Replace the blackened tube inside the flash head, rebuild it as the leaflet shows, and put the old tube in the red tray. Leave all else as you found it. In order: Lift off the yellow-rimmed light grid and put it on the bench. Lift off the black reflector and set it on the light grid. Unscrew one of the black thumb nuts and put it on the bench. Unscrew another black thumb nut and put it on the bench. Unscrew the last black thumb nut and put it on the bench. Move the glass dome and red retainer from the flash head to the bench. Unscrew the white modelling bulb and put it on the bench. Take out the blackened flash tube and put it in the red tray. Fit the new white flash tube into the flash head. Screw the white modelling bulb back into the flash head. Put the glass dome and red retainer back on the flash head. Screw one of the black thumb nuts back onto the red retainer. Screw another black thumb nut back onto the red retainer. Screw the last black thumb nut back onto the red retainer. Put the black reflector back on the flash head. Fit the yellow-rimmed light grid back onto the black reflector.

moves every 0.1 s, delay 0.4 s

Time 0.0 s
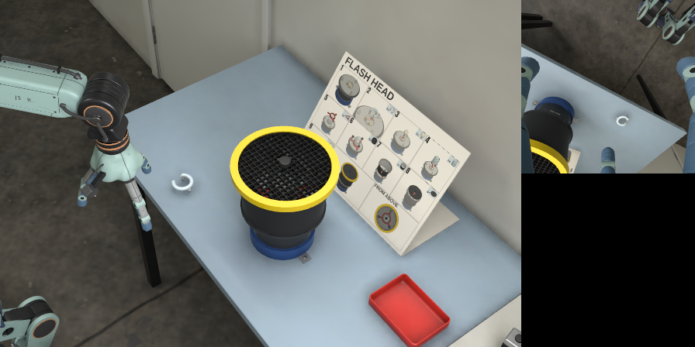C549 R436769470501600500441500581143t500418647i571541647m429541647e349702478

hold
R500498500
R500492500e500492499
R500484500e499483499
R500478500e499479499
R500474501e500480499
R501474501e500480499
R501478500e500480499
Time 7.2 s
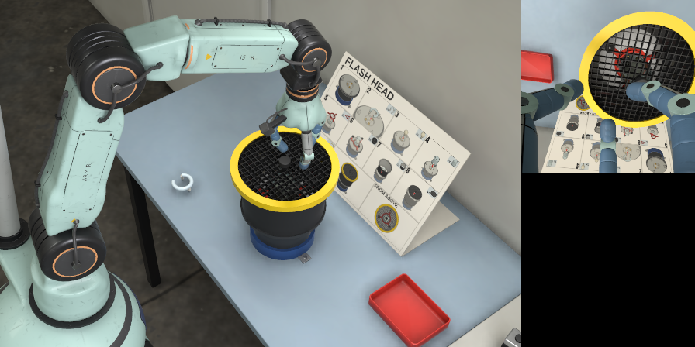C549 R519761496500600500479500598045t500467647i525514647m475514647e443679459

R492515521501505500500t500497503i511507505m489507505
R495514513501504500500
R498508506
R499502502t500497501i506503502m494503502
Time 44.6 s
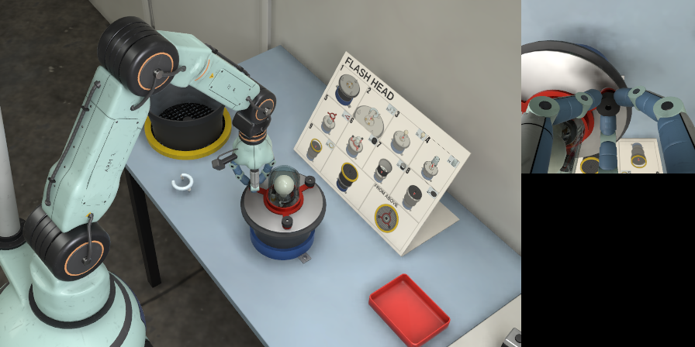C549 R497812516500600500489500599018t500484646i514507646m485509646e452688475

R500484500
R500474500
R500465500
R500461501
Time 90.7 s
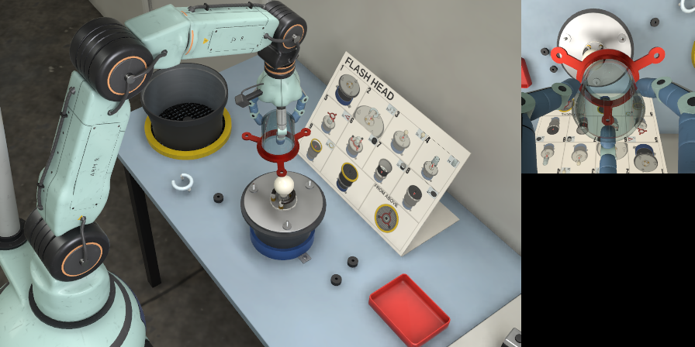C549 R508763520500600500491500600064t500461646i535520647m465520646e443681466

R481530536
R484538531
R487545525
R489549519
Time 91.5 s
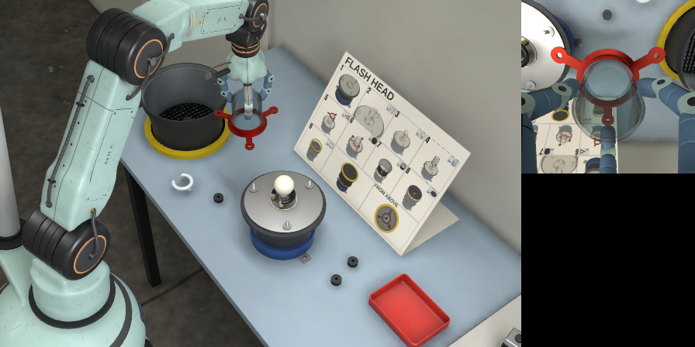C549 R492786551500600499491501600064t500461646i535520647m465520646e447690484

R498554503
R499550502
R499540500
R499529499
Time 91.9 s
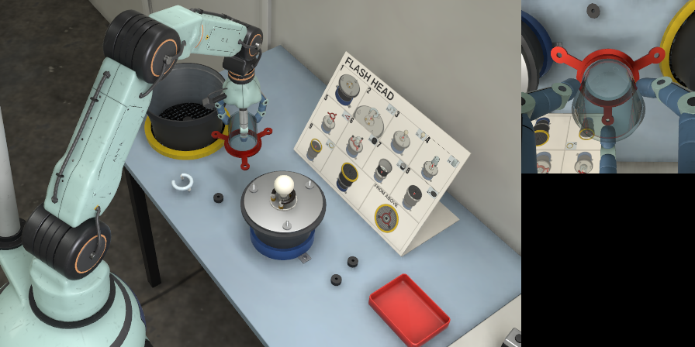C549 R490809555500600500492500600064t500461646i535520647m465520646e452698494

R500519499
R500514500
R500509500
R500505500
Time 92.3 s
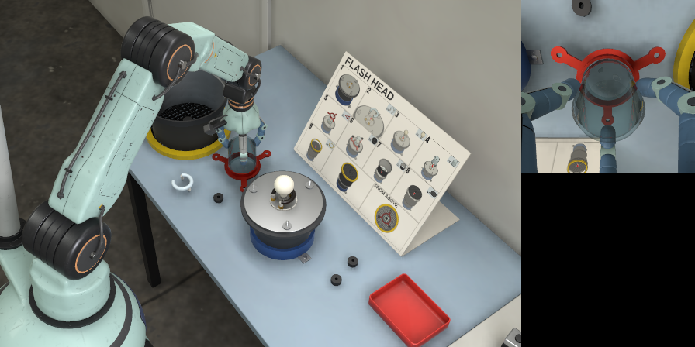C549 R490827555500600500492500600064t500461646i535520647m465520646e456707501

R500502500
hold
hold
R500501500t500509498i489494497m511493498
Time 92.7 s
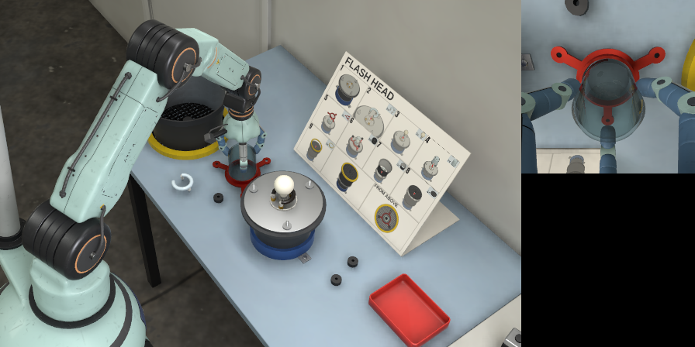C549 R490832555500600500492500600064t500461646i535520647m465520646e457709502

Rt500501500i500500501m501500500
Rt500498500i502501500m498501500
Rt500496500i504502500m497502500
Rt500493500i505503500m495503500
Ri505503500m495503500
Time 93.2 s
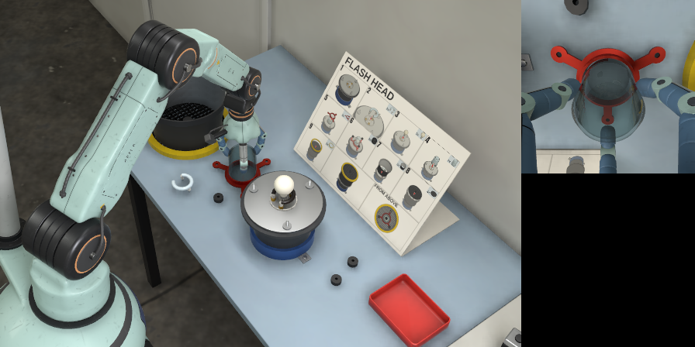C549 R490832555500600500492500600067t500459647i536521647m464521647e458709502

Ri503502500m497502500
Rt500499500
R500494500
R500483500
R500470500500501500500
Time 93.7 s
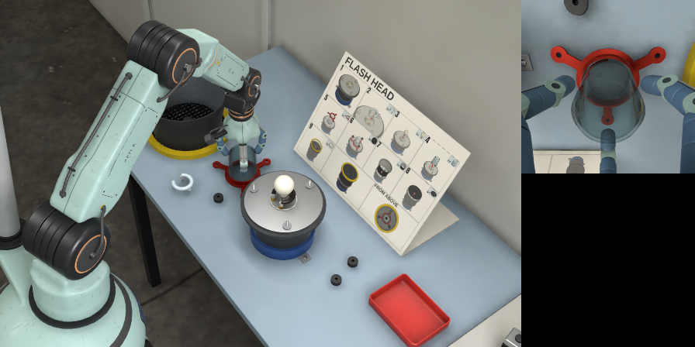C549 R490832555500600500492500600079t500453647i541524647m459524647e458709502

R501458499500503500500
R502457497500514500500t500512500i490494500m510494500
R503464495500533500500
R504473492500546500500t500501500i498499500m502499500
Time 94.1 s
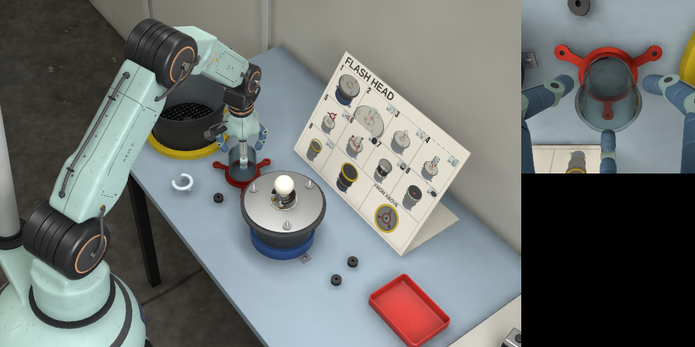C549 R490825555500600500492500600079t500453647i541524647m459524647e456705500

R506476490500549500500t500506498i492495498m508495498
R508478486500549500500t500503500i497498500m503498500
R509480483500549500500t500509499i491495498m509495498
R510482481500551500500t500512498i486492496m514492496
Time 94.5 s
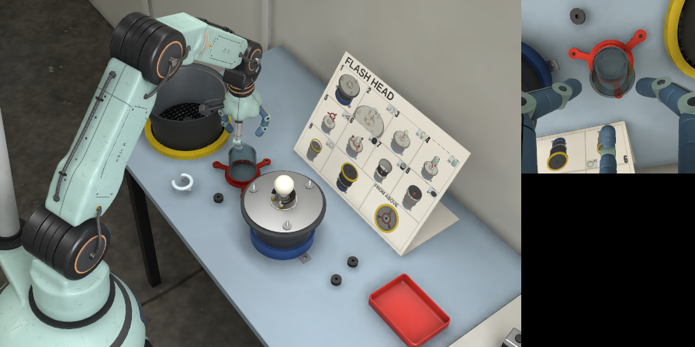C549 R491809553500600501535499594061t500462647i533519647m467519647e452697493

R510484480500550500500t500499501i501500501m499501501
R511486479499550500500t500496501
R512488477499550500500
R513490477500550500500
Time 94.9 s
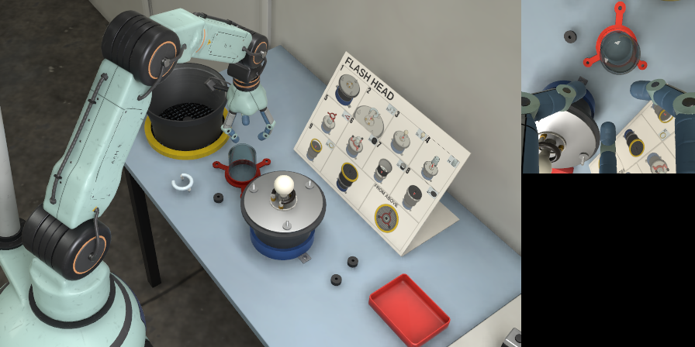C549 R495800546500600501589499545045t500469646i526515645m474515645e451692486

R513491477500550500500i501501500
R512492476500550500500
R512493476500550500500
R513494476500551500500
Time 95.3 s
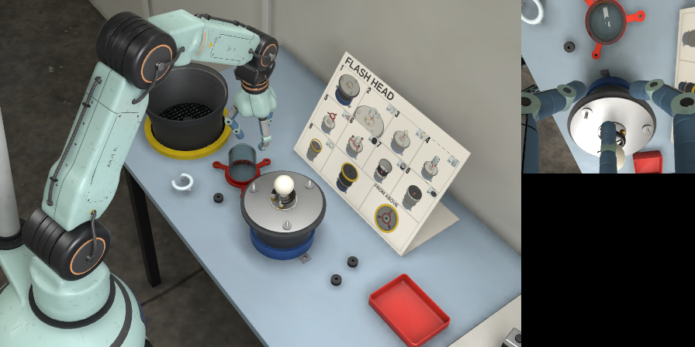C549 R500795536500600501596500472054t500465647i530517647m470518647e450689480

R513494476499550500500
R513495475499550500500
R513495475499550500500
R513497476499549499500
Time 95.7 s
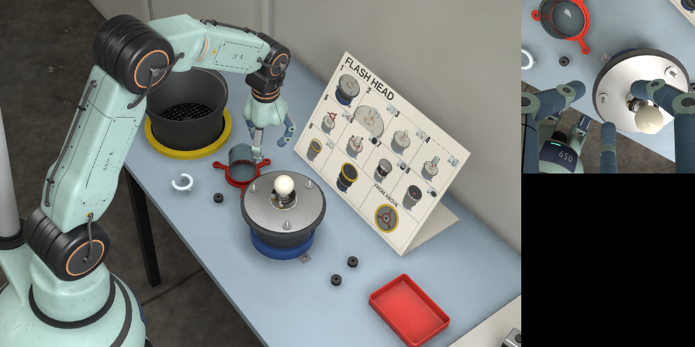C549 R505792526500600501550501414054t500465647i530517647m470518647e450686474

R512499477500548499500
R510503480500541500500
R507506486500528500500
R504506493499515500500
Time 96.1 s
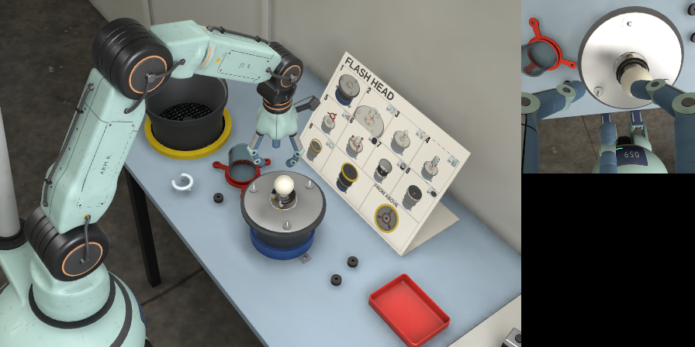C549 R511790515500600500478500402054t500465647i530517647m470518647e450685470

R501503498
hold
R500500501500500500500
hold
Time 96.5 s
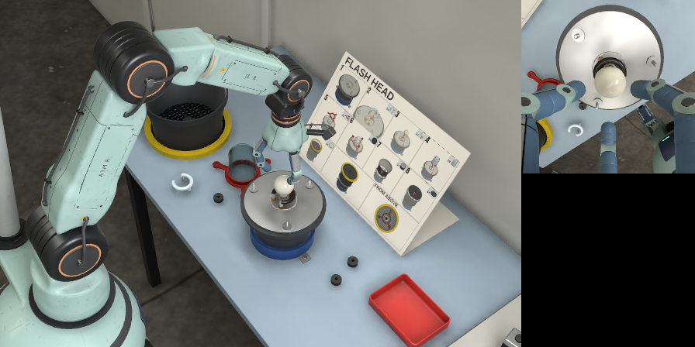C549 R514792509500600501438500422054t500465647i530517647m470518647e452685468

R500504500
R500511500
R500518500
R500522499
R500522499t500505500i495497500m505497500
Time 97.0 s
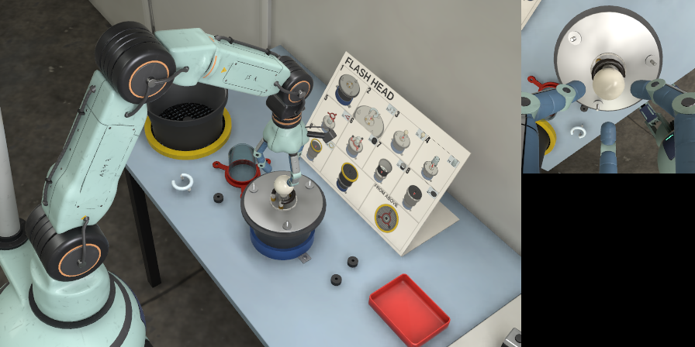C549 R514792509500600500437500422054t500465647i530517647m470518647e452685468

R500517500
R500511500t500505500i495497500
Rt500505500i495497500m505497500
Rt500505500i495497500m505497500
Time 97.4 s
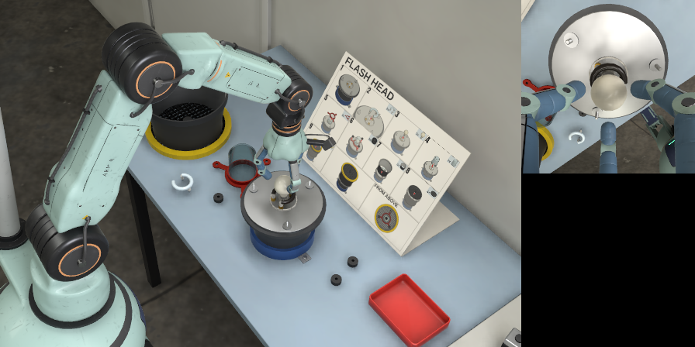C549 R514800509500600500437500422054t500465647i530517647m470518647e456688471

Rt500505500i495497500m505497500
Rt500503499i495497498m505497498
Rt500509496i487493494m513492494
Rt500515493i480488489m520488489
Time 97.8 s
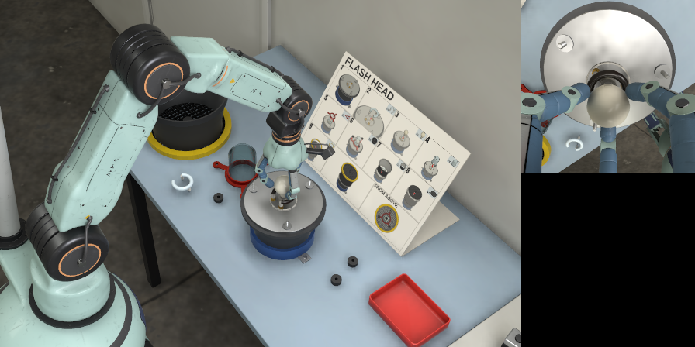C549 R514804509500600500437500422041t500472647i525514647m475515647e457689471

R500500500500490500500t500516493i479488489m521488489
R500500501500473500500
R500499501500458500500
R500499500500449500500i482486490m522491490
R500499500500445500500i482485490m523492490
R500499500500444500500t500510496i488489493m517495493
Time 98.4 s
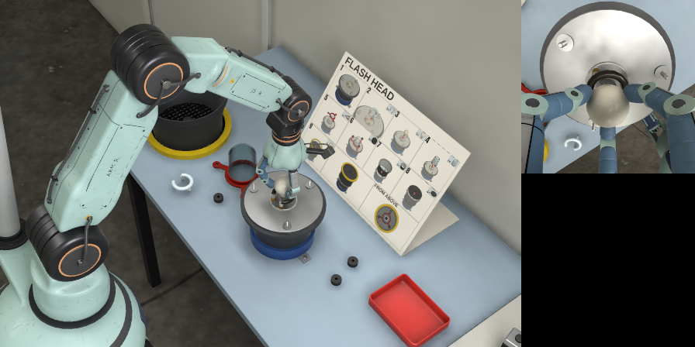C549 R514804509500600500446500416037t500474646i521514646m476512647e457689471

R500499500500445500500t500512495i485489492m518493492
R500499500500444501500t500514495i482488491m519491491
R500499500500444501500t500515494i480487490m521490490
R500499500500446500500
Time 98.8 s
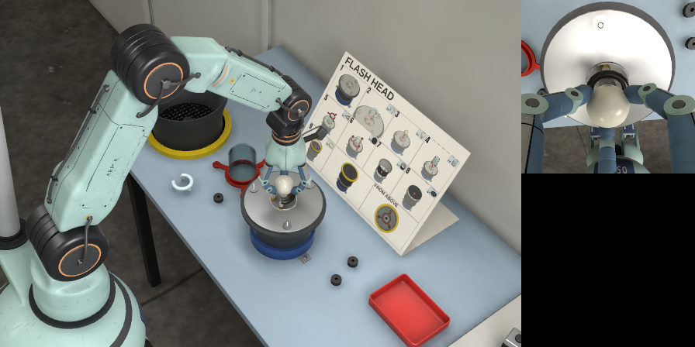C549 R514804509500600500519500402037t500474646i522513646m477513647e457689471

R500499500500445500500
R500499500500444501500
R500499500500444501500
R500499500500445500500
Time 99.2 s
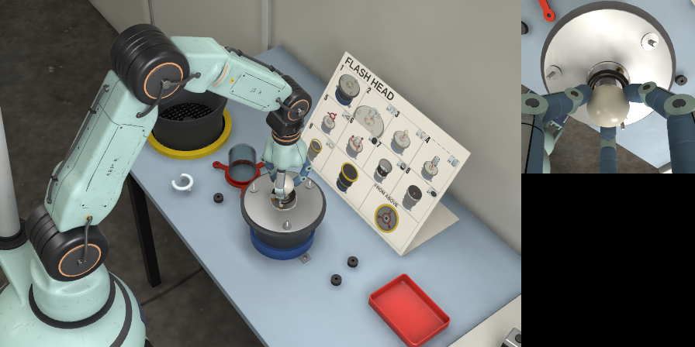C549 R514804509500600500586500448037t500474646i523513646m477513646e457689471

R500499500500445500500
R500499500500444500500
R500499500500445501500
R500499500500445501500i479489490m520489490
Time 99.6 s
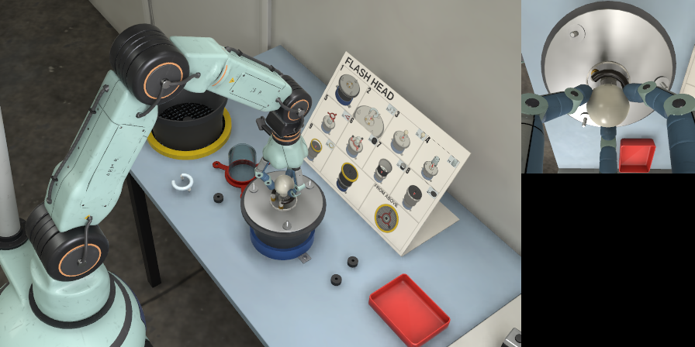C549 R514804509500600500596500529037t500474646i523512646m478513646e456689471

R500499500500445500500
R500499500500445500500
R500499500500445500500
R500499500500446500500
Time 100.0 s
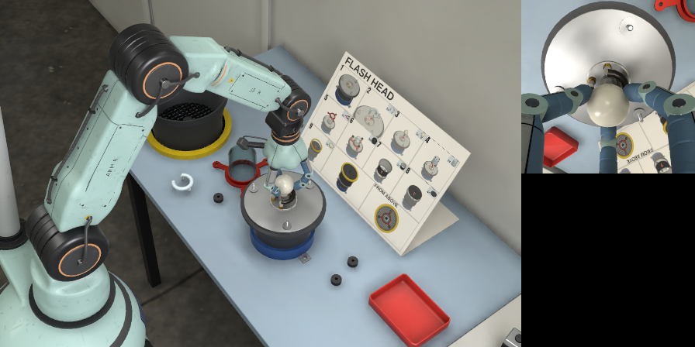C549 R514804509500600500543500590037t500474646i523512646m478513646e457689471

R500499500500445500500
R500499500500444500500
R500499500500446500500
R500499500500445500500
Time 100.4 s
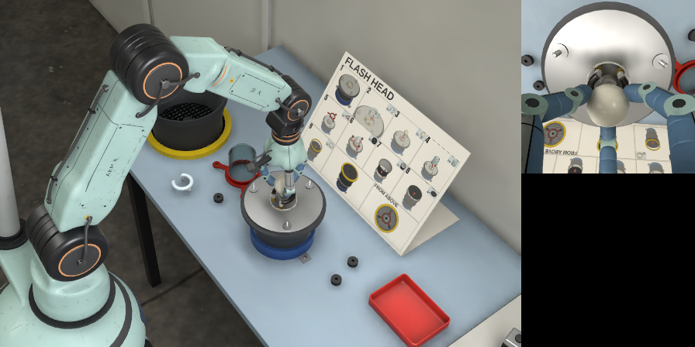C549 R514804509500600500463500593037t500474646i523513647m477513646e456688471

R500499500500447500500t500508498i489494496m511495496
R500499500500452500500t500499500i499500500m501500500
R500500500500477500500t500498500i502501500m498501500
R500500500500516500500t500496500i503502500m497502500
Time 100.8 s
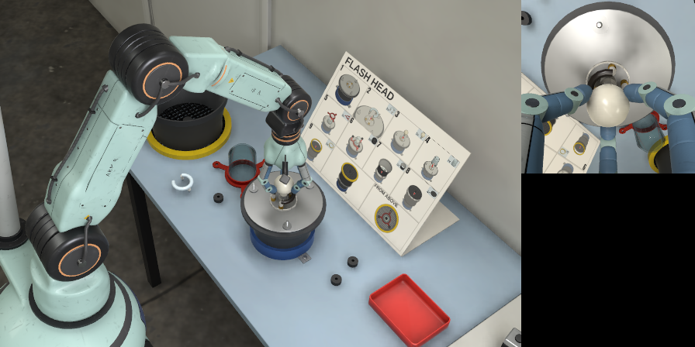C549 R514804509500600501406500535037t500474646i523513647m477513646e456688471

R500500500500544500500t500495500i505503500m495503500
R500500500500553500500i505503499
R500500500500554500500i503502500
R500500500499553500500
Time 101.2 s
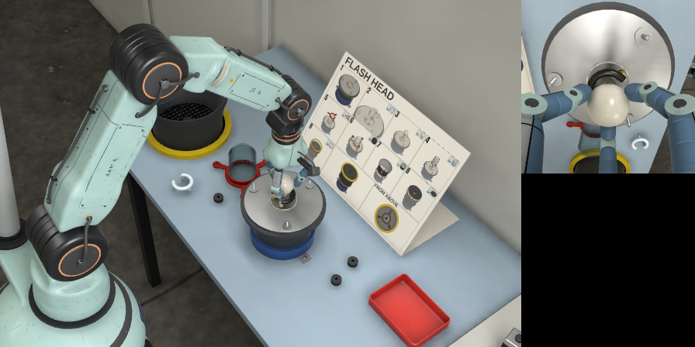C549 R514804509500600500401500489041t500472646i525514647m476514647e456688471

R500500500499554500500
R500500500500553500500i499500500
R500500500500554499500
R500500500500553500500
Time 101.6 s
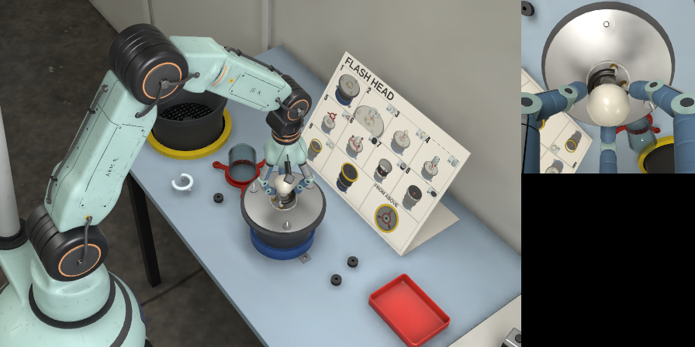C549 R514803509500600501422500562051t500467646i529517647m471517647e456688471

R500500500500553500500
R500500500500553500500
R500500500500554500500
R500500500500553499500
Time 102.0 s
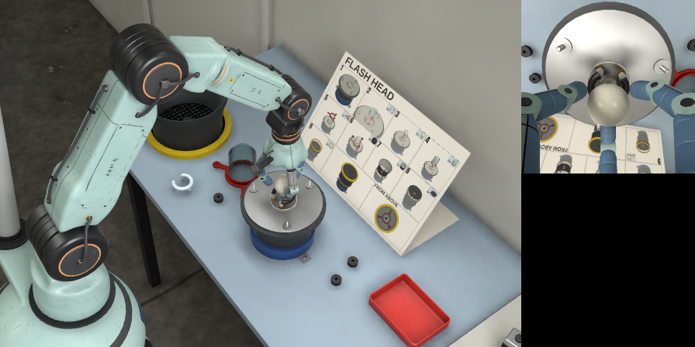C549 R514803509500600500491500600051t500467646i529517647m471517647e456688471

R500500500500553499500
R500500500500553500500
R500500500500553500500
R500500500500554500500
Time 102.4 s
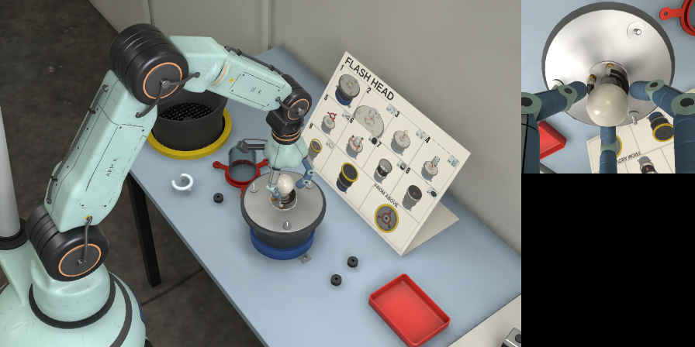C549 R514803509500600500566500575051t500467646i529517647m471517647e456688471

R500500500500554499500
R500500500500554499500
R500500500500554500500
R500500500500553500500
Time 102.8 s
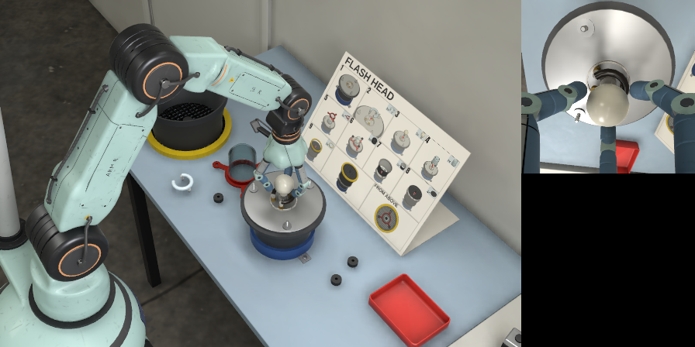C549 R514803509500600500600500505051t500467646i529517647m471517647e456689471

R500500500500553499500
R500500500500553499500
R500500500500553500500
R500500500500554500500
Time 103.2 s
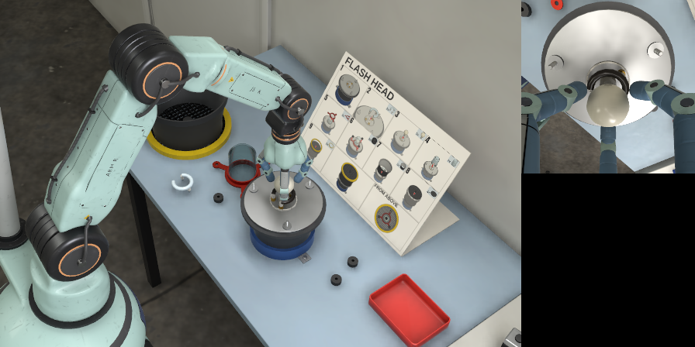C549 R514804509500600500572500431051t500467646i529517647m471517647e457689471

R500500500500554499500t500505500i495497500m505497500
R500500500500554499500
R500500500500542500500m505497500
R500500500500519500500t500505500i495497499m505497499
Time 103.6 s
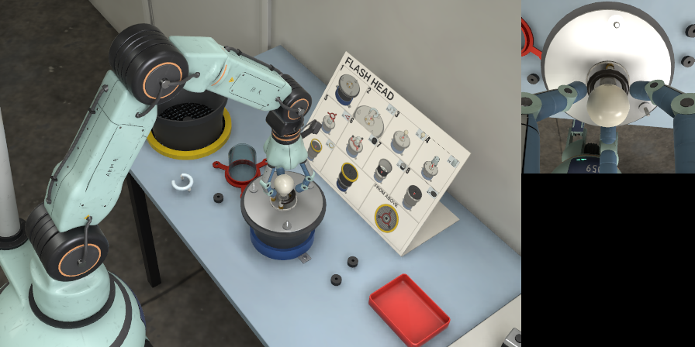C549 R514804509500600500501500400051t500467646i529517647m471517647e457689471

R500500500500505500500t500505500m501499499
Rt500501500i498499499m502498499
Rt500506497i491495496m510493496
Rt500512495i484491493m518489492
